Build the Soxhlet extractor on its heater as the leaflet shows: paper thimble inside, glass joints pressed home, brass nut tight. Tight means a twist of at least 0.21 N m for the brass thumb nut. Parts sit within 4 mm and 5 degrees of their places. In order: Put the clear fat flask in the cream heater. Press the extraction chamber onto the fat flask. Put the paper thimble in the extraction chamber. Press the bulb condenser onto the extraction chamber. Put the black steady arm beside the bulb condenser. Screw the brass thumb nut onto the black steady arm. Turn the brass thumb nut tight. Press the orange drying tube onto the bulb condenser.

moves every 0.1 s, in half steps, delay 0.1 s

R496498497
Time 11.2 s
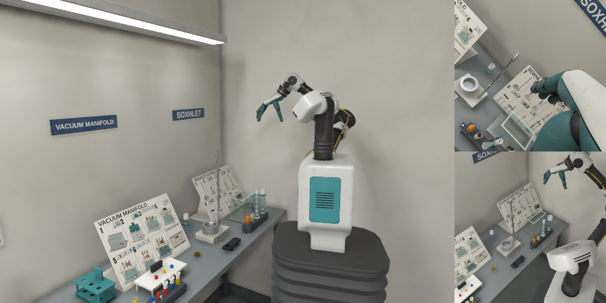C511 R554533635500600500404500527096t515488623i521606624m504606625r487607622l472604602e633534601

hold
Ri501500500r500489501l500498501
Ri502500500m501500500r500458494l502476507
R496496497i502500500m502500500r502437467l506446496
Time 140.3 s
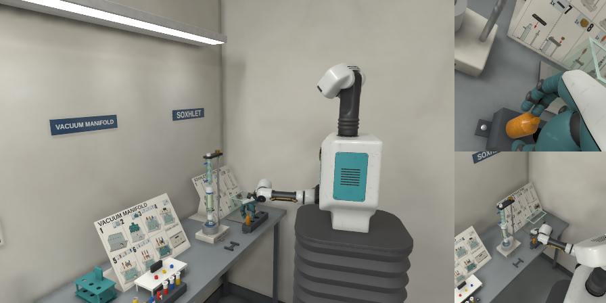C511 R526671646500600500430500572036t515520624i524571625m506572625r490540566l478539560e614620590

Rt500503500i500496500m500496500
Rt500503500i500496500m500496500
Rt500503500i500496500m500496500
Rt500503500i500496500m500496500
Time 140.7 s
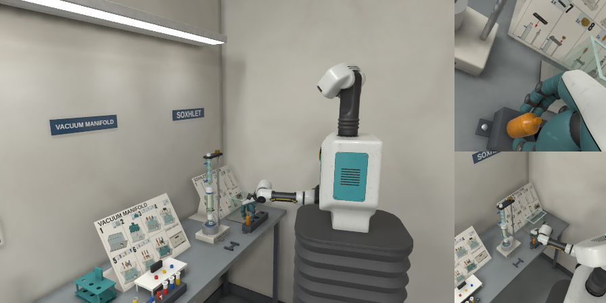C511 R526671646500600500430500572027t515524624i524566625m506567625r490540566l478539560e614621590

Rt500503500i500496500m500496500
Rt500503500i500496500m500496500
Rt500499500i499495500m500501500
Rt500508499i499497499m500497499r500500499l501500499
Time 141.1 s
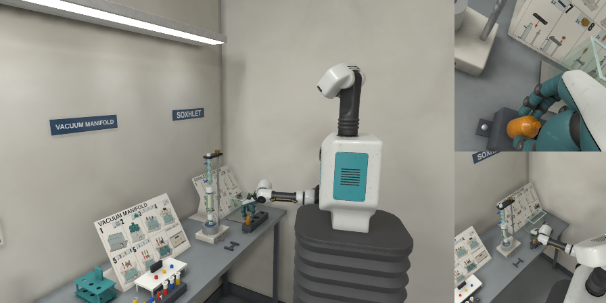C511 R526671646500600500430500572022t515526624i524562625m506563625r490540566l478539560e614621590

Rt501518495i498493497m500493497r500500497l501500497
Rt502519495
Rt502516495m500493497r500500497l501500497
R498484498t502517495i499490497m500491497r500500497
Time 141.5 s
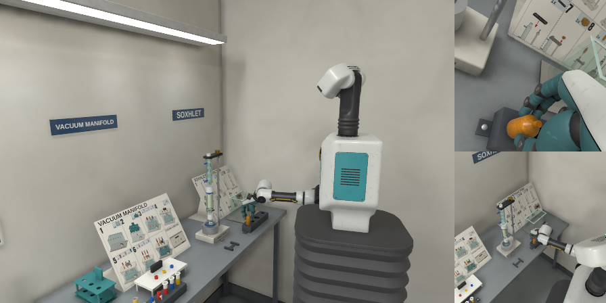C511 R526671646500600500430500572019t515528624i524562625m506563625r490540563l479539556e614621590

R498460498l500500498
R497430495t501518495i498489497m499490496r500500497l500500498
R491406492502502500500l500500498
R484390487t502519494r500501497l500501498
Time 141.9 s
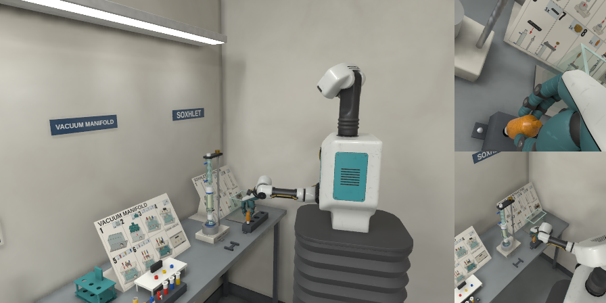C511 R526664646500600500430500572019t515528624i524561625m506562625r490540560l479539554e616618592

R475380481504504499500t502520494m500490496l500501498
R470374476506506499500t502521493i498489496
R466372474508506499500t502523492i498488495m500489495r500501499l500501499
R464374471508506501500t503524492i498487495m500488495l500501499
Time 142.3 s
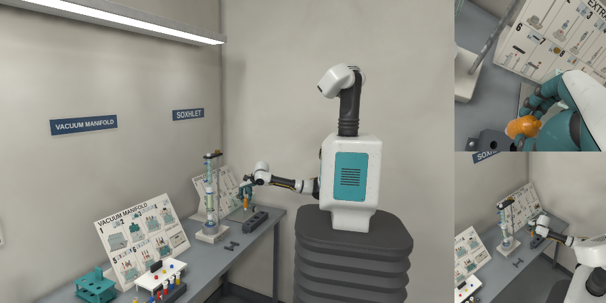C511 R521642643500600503433497574018t515528624i524561625m506562625r490541557l479540552e614614598

R463376469508506501500r499501499
R463376467508506501500r499501499l500501499
R465376467508506501500i498488496
R465376469510506502500
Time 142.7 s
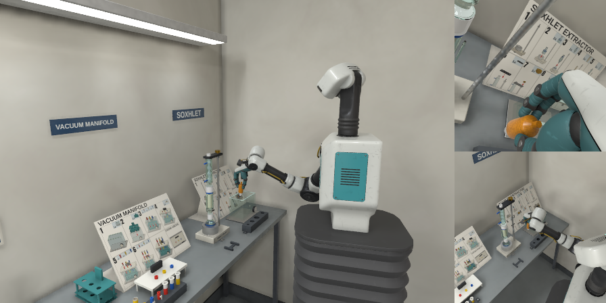C511 R515619638499600509436493576018t515528624i524561625m506562625r490542556l478542551e600614597

R463374469510506502500
R461376469512506502500
R460376471512504502500
R456378472512504500500
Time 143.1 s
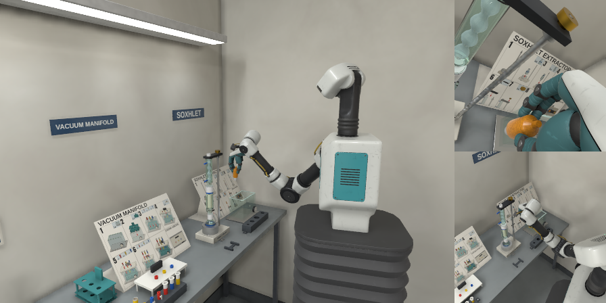C511 R508596633498599515439486578018t515528624i524561625m506562625r490542556l478542551e576613590

R451378477512502500500
R445382480509502497500
R442384484505500495500
R435384487499498492500
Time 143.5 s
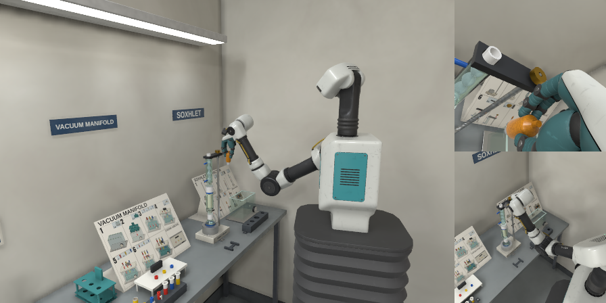C511 R498574630499598521440482578018t515528624i524561625m506562625r490542556l478542551e551601581

R427390489491494492500
R422402494481490493500
R423420499471488493500
R429446502467488494500
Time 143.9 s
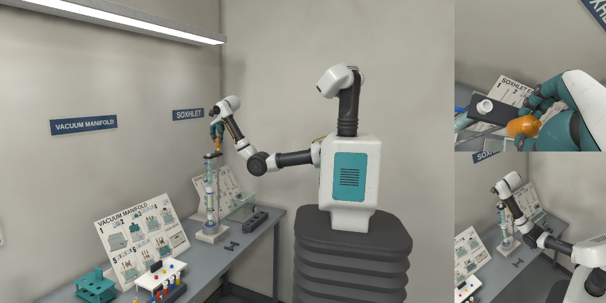C511 R482554628505599511435495576018t515528624i524561625m506562625r490542556l478542551e534569576

R439482501468490494500
R455512500474492497500
R476534500484494499500
R492534499
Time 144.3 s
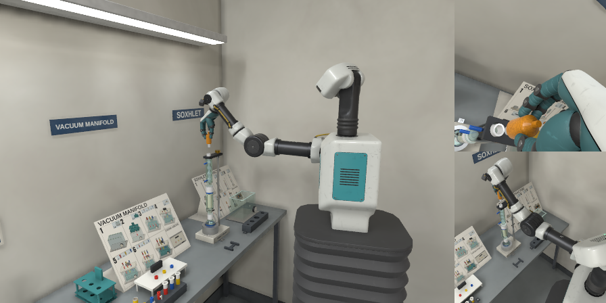C511 R474553628508600495431509572018t515528624i524561625m506562625r490542556l478542551e533556577

R500522498
hold
hold
hold
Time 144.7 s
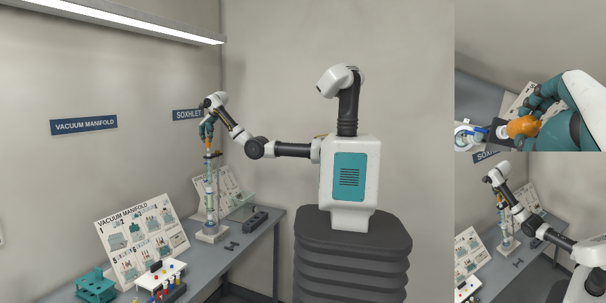C511 R473557629507600494430510571018t515528624i524561625m506562625r490542556l478542551e533558577

hold
hold
R503496496
R505496495
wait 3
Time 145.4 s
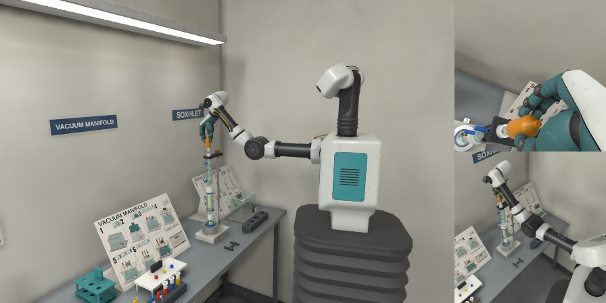C511 R473557628507600494430510571018t515528624i524561625m506562625r490542556l478542551e533559577

R503500496504500501500
R505506497506500503500
R505510495506500503500
R505508495
R503502496502500500500
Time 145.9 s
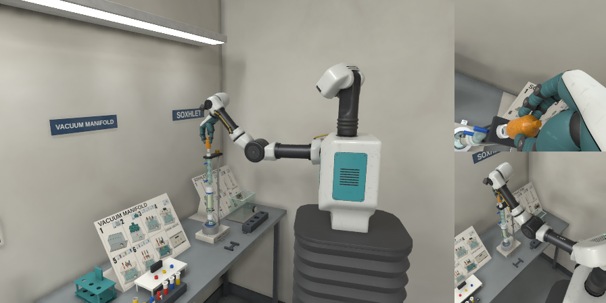C511 R474559628506600496430507571018t515528624i524561625m506562625r490542556l478542551e533563577

hold
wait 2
R503496496
R503498496
R503502496
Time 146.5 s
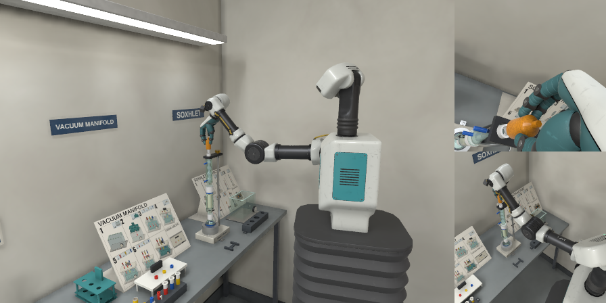C511 R474559628506600497430506571018t515528624i524561625m506562625r490542556l478542551e533563577

R501504496
R501506496
R503506496
R503506496
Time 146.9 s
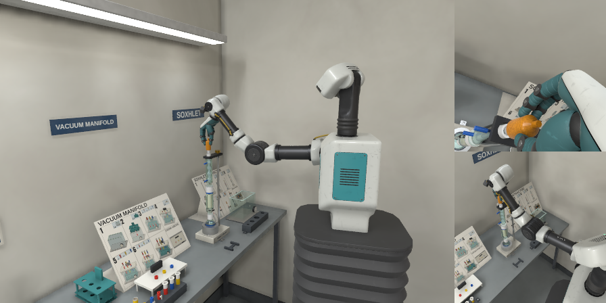C511 R474560628506600497430506571018t515528624i524561625m506562625r490542556l478542551e533564577

R503506496
hold
R503500496
hold
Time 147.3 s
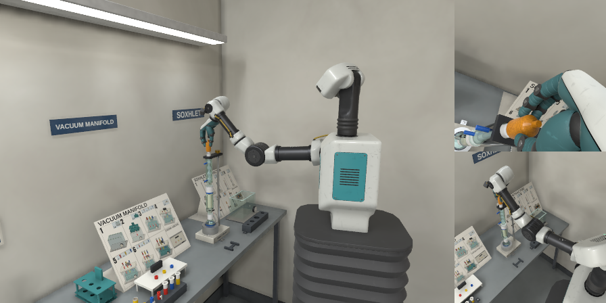C511 R474562628506600497430506571018t515528624i524561625m506562625r490542556l478542551e534566577

hold
R503498496
R503504496
R503508496
R501510496
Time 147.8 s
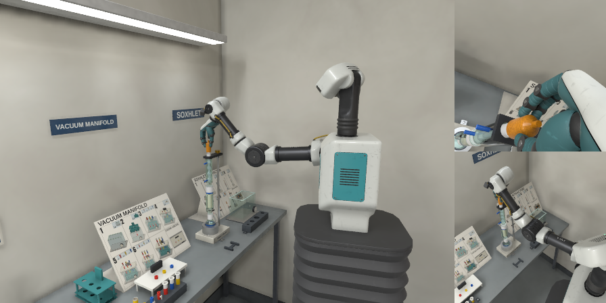C511 R474563628506600497430506571018t515528624i524561625m506562625r490542556l478542551e534567577

R501508496
R503510496
R503512496
R502516498t504523492m499487494r500501500
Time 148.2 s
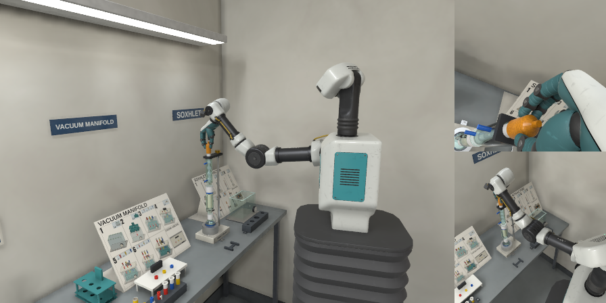C511 R474564628505600497430506572018t515528624i524561625m506562625r490542556l478542551e534569577

R500520498
R500524498
R500528498
R500532498t502524492m500489496
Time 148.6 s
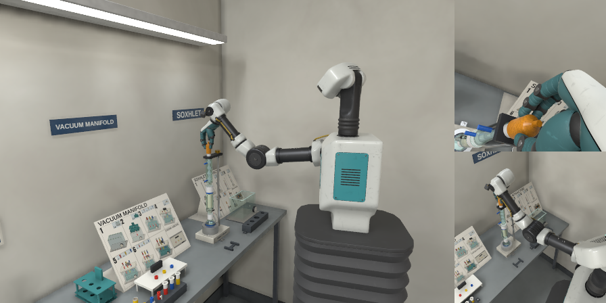C511 R474565628504600498430505572018t516528624i524561625m506562624r490543556l478542551e534569577

R500536498
R500498498500500498500
hold
R498494498
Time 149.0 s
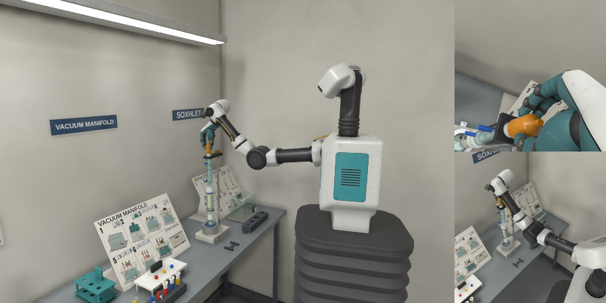C511 R474565629505600498430505572018t516528624i524561625m506562625r490543556l478542551e535570577

hold
hold
hold
R503496494498500498500t502520494i498489497m500490496
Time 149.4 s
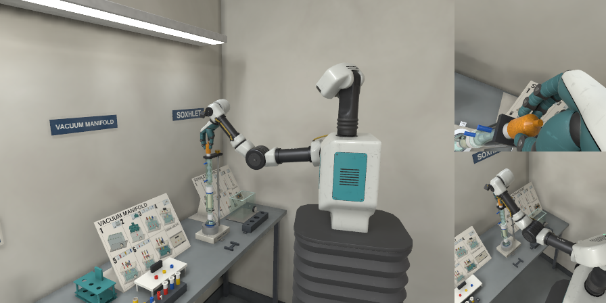C511 R474565628505600498430505572018t516529624i524561625m506562625r490543556l478542551e534570577

Rt501509498i499496499m500496499
Rt500499500i500501500m500501500
Rt500498500i500503500m500503500
Rt500496500i500505500m500505500
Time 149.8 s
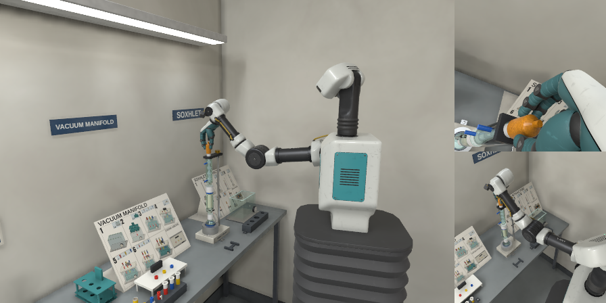C511 R474565628506600497430506572021t516526624i525562626m506563625r490543556l478542551e534569577

Rt500491500i500513500m500511500r500498503l500498503
Ri499510500r500499503l500499503
Rt499497500r500498507l501498506
R503494496t499499500i499503500m500503500r500499505l501500504
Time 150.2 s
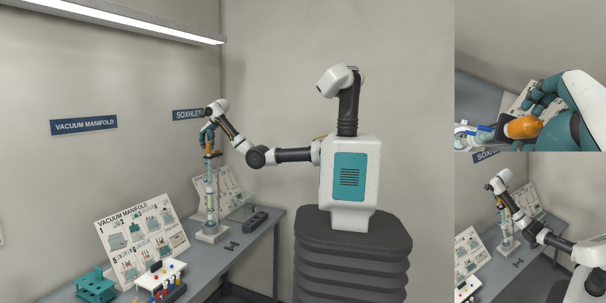C511 R474565628506600497430506572040t516518624i524574626m506573625r490542559l478541553e534569577

R503480496t500491500i500511500m500510500r500500504l500500503
R503460496i500510500m500510500r500500502l500500502
R501442496t500493500r500500502
R499434494502502502500
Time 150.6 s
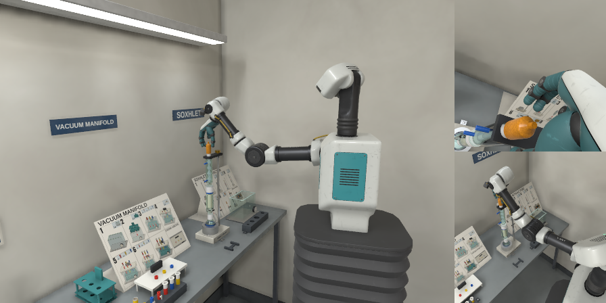C511 R474561628506600497430506572057t515511624i524583626m506583625r490541564l478540558e534567577

R484440475503502505500r500499501l501500501
R466450449505500509500
R455466431l500499501
R459474430500500500500l500499501
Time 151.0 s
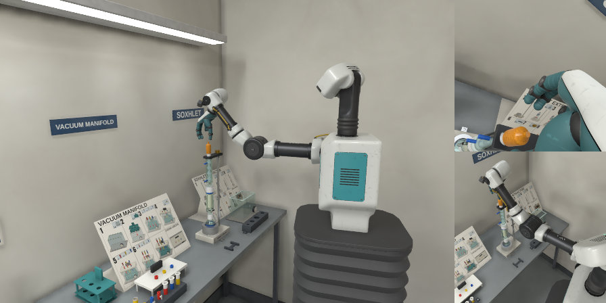C511 R469551623502600499431503572060t515509624i524584626m506584625r490540566l479540559e531558574

R470484442497500495500
R479486456497500493500
R490492474
hold
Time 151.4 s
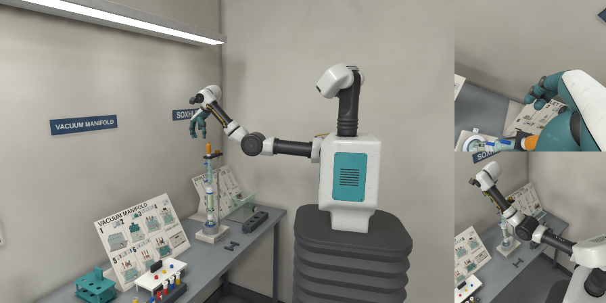C511 R463549613505600497431506572060t515509624i524584626m506584625r490540566l479539560e528553567

hold
hold
hold
hold
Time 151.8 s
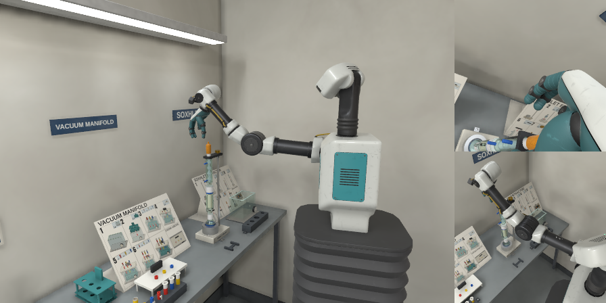C511 R463549613505600497431506572060t515509624i524584626m506584625r490540566l479539560e528552566

hold
hold
hold
hold
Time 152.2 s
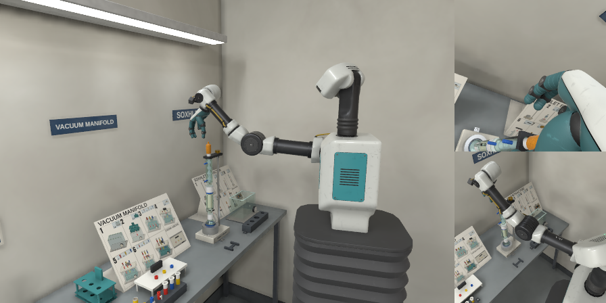C511 R463549613505600497431506572060t515509624i524584626m506584625r490540566l479539560e528552566

hold
hold
hold
hold
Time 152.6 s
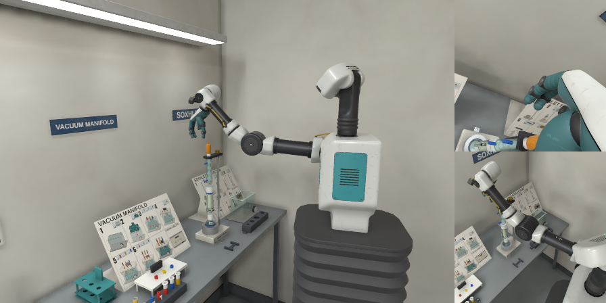C511 R463549613505600497431506572060t515509624i524584626m506584625r490540566l479539560e528552566

done
